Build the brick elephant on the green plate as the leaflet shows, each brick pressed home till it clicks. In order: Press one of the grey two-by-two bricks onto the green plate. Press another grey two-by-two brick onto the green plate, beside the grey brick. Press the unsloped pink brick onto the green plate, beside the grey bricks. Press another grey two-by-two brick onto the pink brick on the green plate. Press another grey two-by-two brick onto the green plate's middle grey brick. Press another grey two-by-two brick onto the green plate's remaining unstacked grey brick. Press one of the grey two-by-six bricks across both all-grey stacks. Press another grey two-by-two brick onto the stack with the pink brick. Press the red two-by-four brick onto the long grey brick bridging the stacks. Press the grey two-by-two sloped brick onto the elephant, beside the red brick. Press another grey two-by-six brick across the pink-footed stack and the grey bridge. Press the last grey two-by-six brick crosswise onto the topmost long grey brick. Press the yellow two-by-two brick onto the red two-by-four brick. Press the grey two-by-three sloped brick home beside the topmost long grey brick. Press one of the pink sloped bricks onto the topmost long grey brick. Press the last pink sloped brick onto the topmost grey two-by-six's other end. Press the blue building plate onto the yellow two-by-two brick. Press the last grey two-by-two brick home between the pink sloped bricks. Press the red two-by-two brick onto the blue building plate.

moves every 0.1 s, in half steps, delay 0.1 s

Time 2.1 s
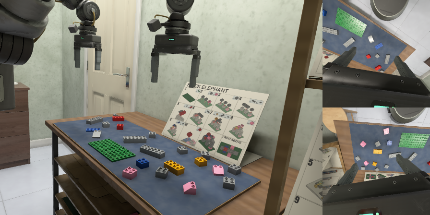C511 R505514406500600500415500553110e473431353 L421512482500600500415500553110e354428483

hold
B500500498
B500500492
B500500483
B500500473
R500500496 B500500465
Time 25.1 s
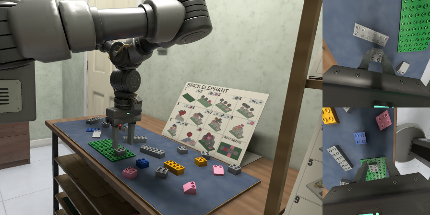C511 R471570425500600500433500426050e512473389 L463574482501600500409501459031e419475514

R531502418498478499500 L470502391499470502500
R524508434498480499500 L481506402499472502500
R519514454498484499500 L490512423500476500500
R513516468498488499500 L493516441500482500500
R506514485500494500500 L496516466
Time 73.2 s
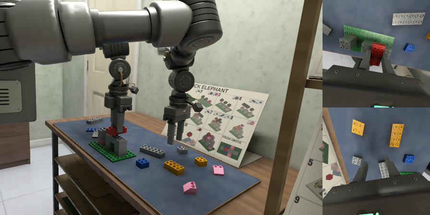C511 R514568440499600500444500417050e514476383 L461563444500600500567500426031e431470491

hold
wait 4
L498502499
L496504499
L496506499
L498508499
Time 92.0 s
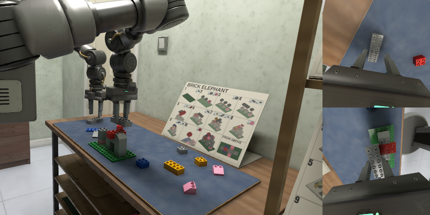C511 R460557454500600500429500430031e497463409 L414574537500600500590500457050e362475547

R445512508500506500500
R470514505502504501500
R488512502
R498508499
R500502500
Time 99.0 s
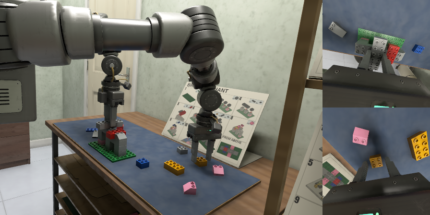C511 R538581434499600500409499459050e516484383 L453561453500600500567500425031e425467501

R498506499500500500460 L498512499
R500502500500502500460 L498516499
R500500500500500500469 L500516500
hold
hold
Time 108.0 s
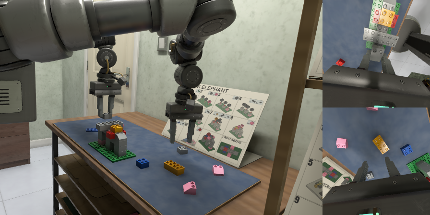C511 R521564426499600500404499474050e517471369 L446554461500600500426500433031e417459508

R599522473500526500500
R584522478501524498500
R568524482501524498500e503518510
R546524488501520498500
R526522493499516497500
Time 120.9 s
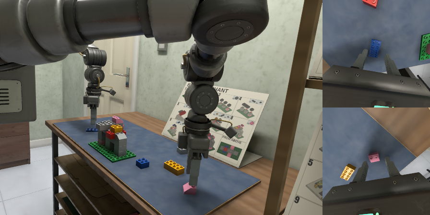C511 R522575389499600500501500400050e518478335 L423574502500600500522500402050e385476540

R500528504
R500522500e503526497
R499516497500500500460e502526494
R499510497500500500460
R500504500501500498460
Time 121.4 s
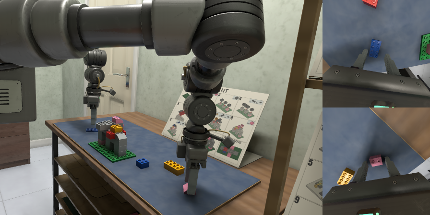C511 R522582390499600499501499400050e519484337 L423574502500600500522500402050e385476540

R499502502501500498461
hold
hold
hold
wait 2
R497480501500494500500
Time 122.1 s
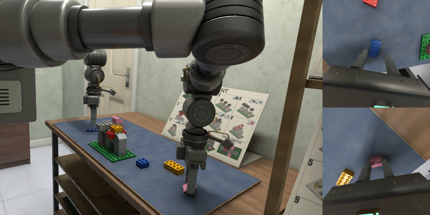C511 R522583390500600500501500400031e519484337 L423574502500600500522500402050e385476540

R491460507500488500500
R469450524500484500500
R442452542499482502500
R426458556499480502500
R420466560500480500500e501470574
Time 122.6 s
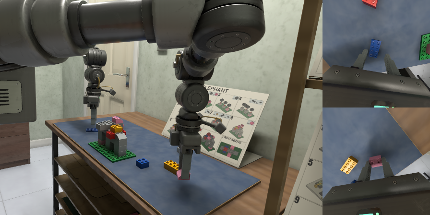C511 R516573395500600500512500401031e519479340 L423574502500600500522500402050e385476540

R416468563500478500500e498464581
R416468563501478503500
R414468565501480503500
R416468563500480500500
R416470563500478500500
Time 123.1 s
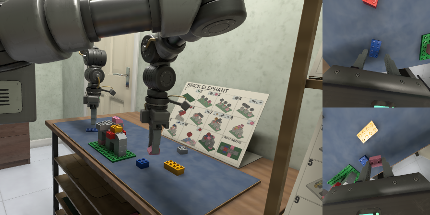C511 R493564412500600500531500405031e518471362 L423574502500600500522500402050e385476540

R415470563499478502500e469468598
R415470563499480502500e461466597
R416468563500480500500e457468591
R416468563502478501500e450470588
R417470562501478503500
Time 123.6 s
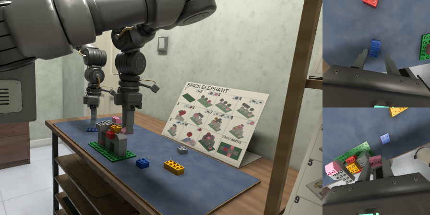C511 R471556429500600500549500413031e508462388 L423574502500600500522500402050e385476540

R419474562499480502500
R423480558500480500500
R438496546502482501500
R457512532502488501500
R479518515500494500500
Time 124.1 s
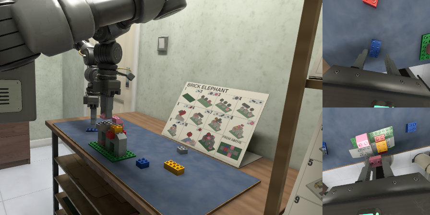C511 R450550444500600500565500424031e494458409 L423574502500600500522500402050e385476540

R491516505
R499508502
R500502500
hold
R500500500
hold
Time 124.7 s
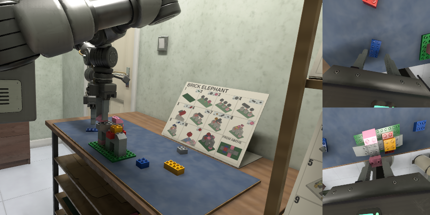C511 R447553447500600500567500426031e492460413 L423574502500600500522500402050e385476540

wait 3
R500504500 L497512503
R500508500 L495528507
R501510503 L497538507
R501510503 L499538504
R500510500 L500528500
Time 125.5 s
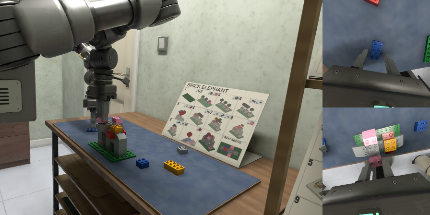C511 R447555447500600500567500426031e492461413 L422579503500600500522500402050e385480541

R501510498 L501518498500500500460
R502512501 L501510498500500500460
R505514504503502499500 L500506500500500500460
R507518505 L500502500500500500464
R509518506503500497500
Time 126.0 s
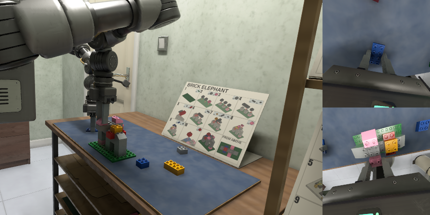C511 R447557447500600500567500425031e492463414 L422584503500600500522500402031e386484541

L501502503
hold
hold
hold
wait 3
L506502502
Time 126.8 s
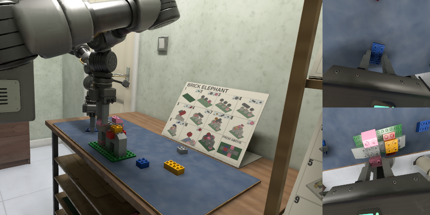C511 R447557447501600501567501425031e492463414 L422584503500600500522500402031e386484541

L507502503
hold
hold
R504510501500500500500
R500504500500500500510
R501502498
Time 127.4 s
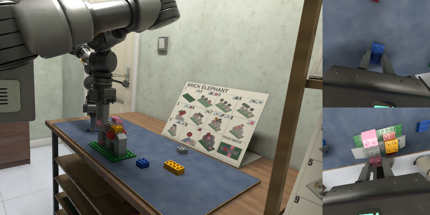C511 R447557447501600501567501425031e492463414 L422584503500600500522500402031e386484541

R500500500 L504498501
R498496499e499490497 L502482501501496498500
R498492499 L501458498500492500500
R501482498 L502432494500488500500e491444494
R504470500 L507414488500484500500e494432489
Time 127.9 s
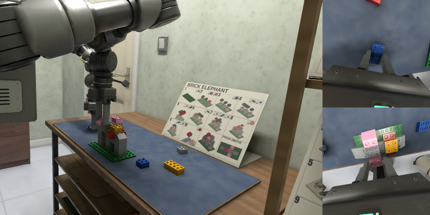C511 R447557447501600501567500425041e492462414 L423580503500600500525500403031e386481541

R523464501499502502500 L518408471499484502500e509428478
R548466504499506502509 L529416454499484502500e529434466
R585486508500508500500 L543438435499484502500e550450455
R614508511500512500500 L554460420500484500500e569466446
R627522512500514500500 L558476414500484500500e578480439
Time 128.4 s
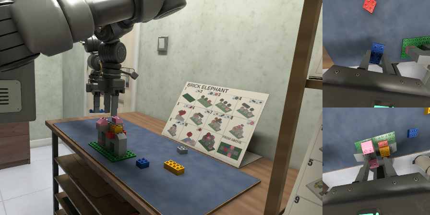C511 R457549448500600501564501423041e496457406 L429558493500600500539500408031e391464534

R626526514500512500500 L558482414500484500500e577486436
R623528515500512500500 L557484413498484499500e572488432
R625528516501512498500 L557482411498484499500
R625528511501512498500 L557482411500484500500
R627528512501512498500 L558484409500484500500
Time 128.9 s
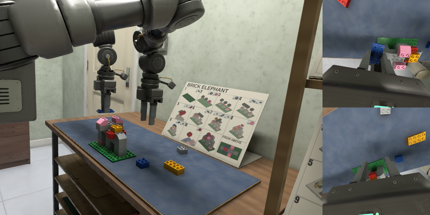C511 R491556452499600500554501416050e505464396 L444552470500600500553500415031e411459515

R616532512500512500500 L557486413500484500500
R601536512501512498500 L552490419499484497500
R574544510501512498500 L541500437499486497500
R549550507499512497500 L529508454500490500500
R526546506499510497500 L517512473
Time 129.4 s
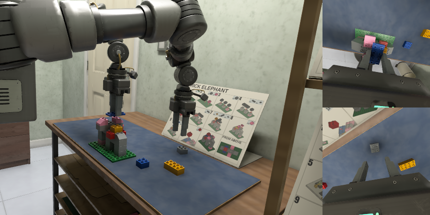C511 R520565454499600500544501410050e507474398 L459549448500600500565500424031e425459495

R511538504501508498500 L509514488
R504524501
R499512502
R497506501 L498500499
hold
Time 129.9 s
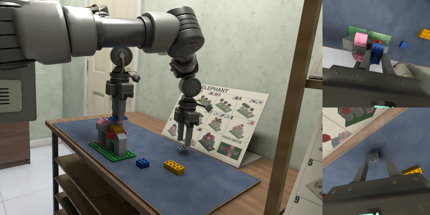C511 R524574455500600500539500408050e508480400 L462552444500600500567500425031e428461491

R500500500
hold
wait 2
L497498501
L496498500
L496498499
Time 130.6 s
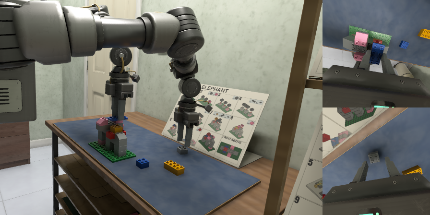C511 R523574455500600500539500408050e508481400 L461552444500600500567500425031e428461491

hold
hold
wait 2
R497500501
hold
hold
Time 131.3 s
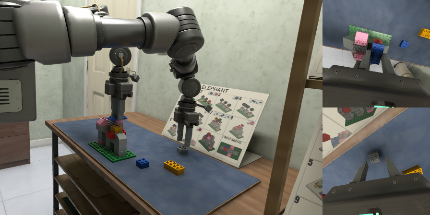C511 R523574455500600500539500408050e508481400 L461551444500600500566500425031e428461491

hold
R500512506 L496512499
R499524513 L495522496
R500530511 L496526499e504512500
R500528504 L500522500e503508499
R501522498e499510504 L500516500
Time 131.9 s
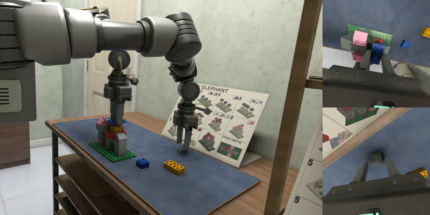C511 R523578457500600500539500408050e506484403 L460555443500600500566500425031e429463491

R501514498500500500460 L500512500
R500508500500500500460 L498510499
R500506500500500500460 L498512499
R500504500500500500460 L498516499
R500502500500500500467 L498516499
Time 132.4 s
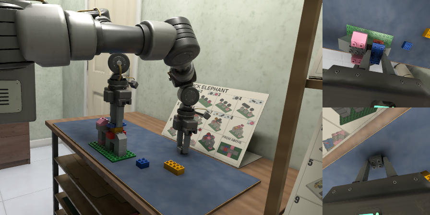C511 R523582457500600500539500408033e506486404 L460558443500600500567500425031e429465491

L498514499
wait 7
R502502501
hold
hold
L500508500
L500504500500500500510
L500502500500500500507
L500500500
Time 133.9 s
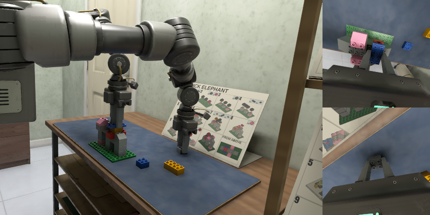C511 R523583457500600500539500408031e506486404 L460558443500600501567500425031e429465490

L500498500
L500494500
L500482500
R500498500 L499470504
R498480499500496500500 L499460519500506500500
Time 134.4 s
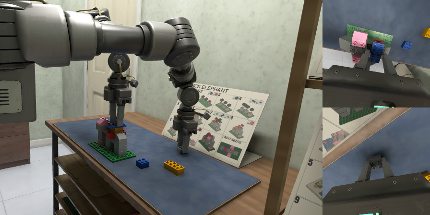C511 R523583457500600500539500408031e506486404 L460556443500600500567500425038e429464490

R492460499500494500500 L496456542500512500512
R468444498500492500500 L490476578500516500500
R439440497500488500500 L484502610500520500500
R415440498500488500500 L484516625500524500500
R398446496499488502500 L485520628500524500500e447506578
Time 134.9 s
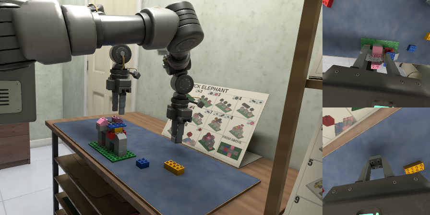C511 R514570456500600500546500411031e507478401 L458550463500600500555500417050e420459503

R392448491499488502500 L485522623500522500500e446504569
R390448490499488502500 L485522623500522500500
R390450490499488502500e478458511 L485520623500524500500
R388452494499488502500e474458517 L485524623502524501500
R388452494499488502500e470460522 L486534611502522501500
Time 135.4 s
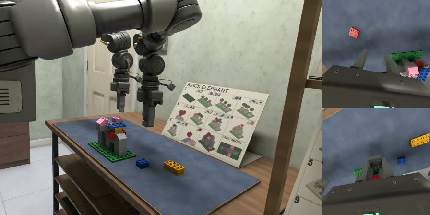C511 R485556454500600501556500417031e504465399 L454556497500600499535499406050e405461522

R389452492499488502500 L490544595501522498500
R396460491497488501500 L493554566501522498500
R404472492497488501500 L494558541502522501500
R424496495499490502500 L499550519502520501500
R449516497499492502500 L501536507501514498500
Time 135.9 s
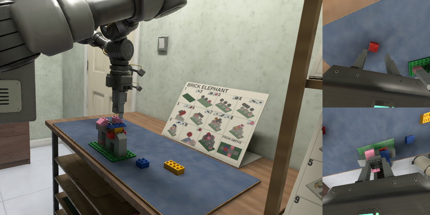C511 R458546452500600500565500424031e495456407 L451569516500600500515500401050e399469530

R473522498 L502522501500508500500
R490518498 L500512500
L501506498
hold
hold
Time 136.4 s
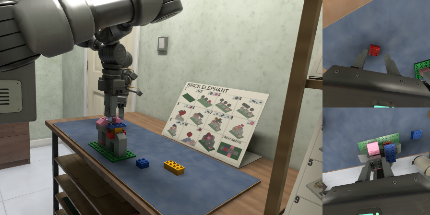C511 R453550452500600500567500425031e493459411 L452574517500600500510500400050e400473531

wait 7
R498500499
hold
hold
hold
R500504500 L496514505
R498510499 L492526510
R498512499 L493530508
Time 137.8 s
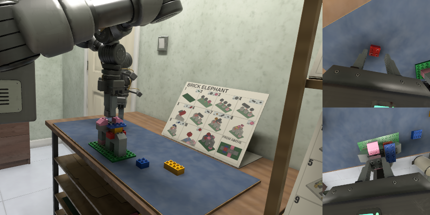C511 R453551452500600500567500425031e493459411 L451576517500600500510500401050e400474531

R500510500 L497528503
R500508500 L500524500
R500508500 L500516500501500498460
L500510500501498498460
L500506500500498500460
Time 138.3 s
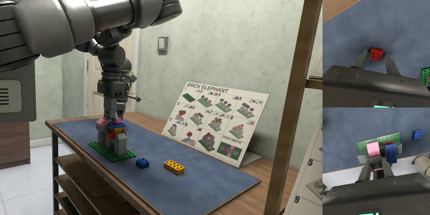C511 R452552452500600499567500425031e493460412 L450582518500600500510500401050e401479532

L502502501500500500460
L502500501500502500468
L499500502500500500500
L500500500
hold
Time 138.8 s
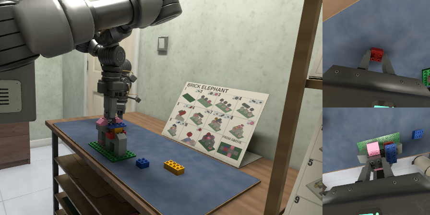C511 R452552452500600499567499425031e493460412 L450583518500600500511500401031e401479532

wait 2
R500502500
R500496500
R502494501
hold
R500502500
R500506500
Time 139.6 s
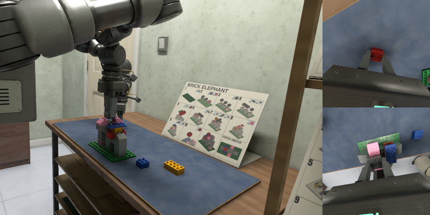C511 R453551452500600500567500425031e493460412 L451583518500600500511500401031e401479532

R500508500
R500508500
hold
hold
hold
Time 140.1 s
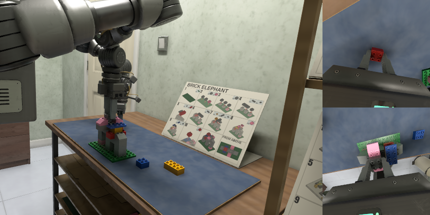C511 R453553452500600500567500425031e493461412 L451583518500600500511500401031e401479532

R501510498
R501516498
R498516499
R498512499
R498512499
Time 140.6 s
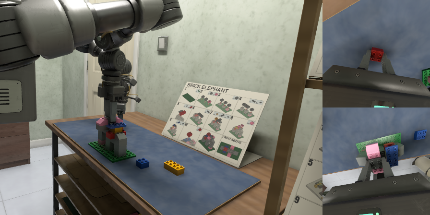C511 R453556452500600500567500425031e493463413 L451583518500600500511500401031e401479532

R499516497
R499520497e500508504
R499520497
hold
hold
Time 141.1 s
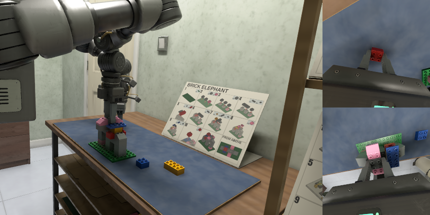C511 R453557452500600500566500425031e493463413 L450583518500600500511500401031e401479532

hold
R498510499
R498504499500500500510
R498500499500500500507
L500496500500502500500
R500498500 L500478500500508500500
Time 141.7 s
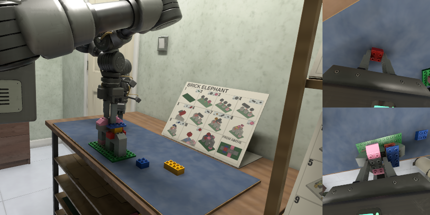C511 R452557452500600500567500425041e493463413 L451583518500600500511500401031e401479532

R501492498 L501456498500514500500
R501480498 L501432492500522500500e494442489
R503470497 L500414483500528500500
R519458490 L502406462499530502500
R542456482500500500512 L507414440499530502500
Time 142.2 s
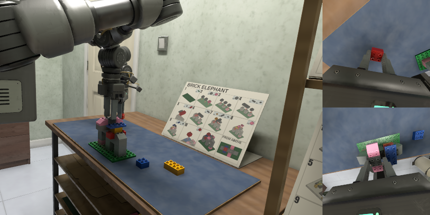C511 R453552452500600500567500425038e493461412 L451566516501600500492500400031e399468530

R576468466 L512436416500532500500
R603484453 L515462398500530500500
R616492447e553496405 L517476388499530502500
R616496447e546498406 L516482386499530502500
R613498448e541502409 L514482385500532500500
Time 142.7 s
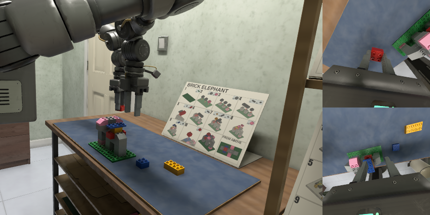C511 R478546441500600500566500425050e504456393 L454553490500600500463500407031e405456520

R613498450e524488419 L512482389500530500500
R615498449e515484426 L514484389500530500500
R613498450500500500500e514496432 L515484387498532499500
R593506455 L515486394498530499500
R574512467 L513490402500530500500
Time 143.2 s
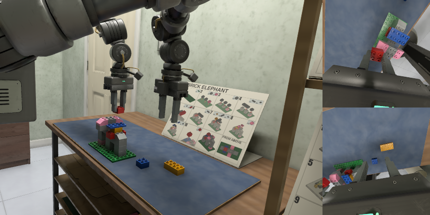C511 R508546427499600500567501425050e511455371 L458548460500600500438500422031e417451501

R546518482 L510500422499526502500
R521520491 L505508444500518500500
R507512499 L504514469498510499500
L501514487
hold
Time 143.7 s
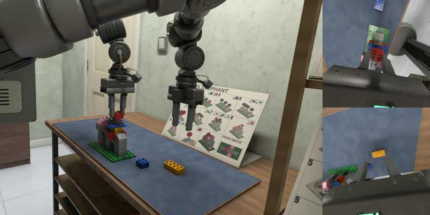C511 R517550423499600500567501425050e513459366 L461550444500600500425500434031e425452487

L500502500
hold
hold
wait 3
L498510499
L496520499e506506496
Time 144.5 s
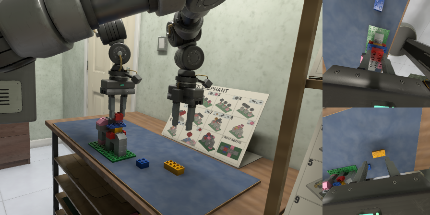C511 R517550424499600500567500425050e513459366 L461550444500600500425500434031e425453487

L496520499
L497512501
L500510500500498500500
L500510500
L500510500
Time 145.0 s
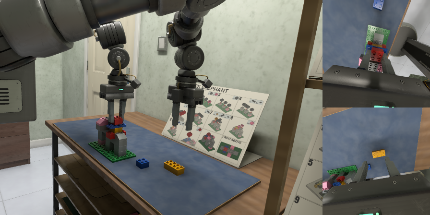C511 R517550424499600500567500425050e513459366 L460554444500600500426500433031e427454487

L498512499
L498514499
L500516500
hold
hold
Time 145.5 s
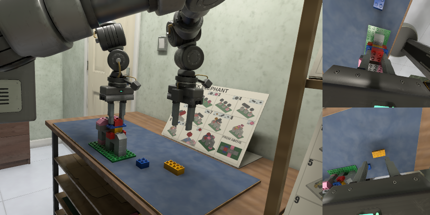C511 R516549424500600500567500425050e513459366 L460556444500600500426500433031e427455487

L500508500
L500504500500500500510
L498502499
R500500500 L500500500
L500496500
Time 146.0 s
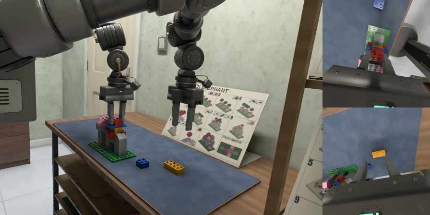C511 R517550424499600500567500425050e513459366 L460556444501600500426501433038e427455487

L500492500
L498482499
L497470503
L490452513
L478438528500500500529
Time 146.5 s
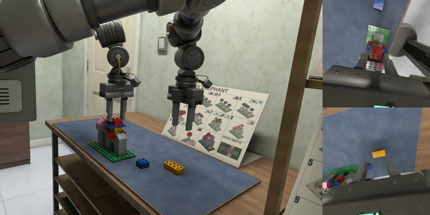C511 R517550424499600500567500425050e513459366 L460552444501600500426501433041e426453487

L461434549
L448438565
L442440576499500502500
L441446578e419458562
L447458567
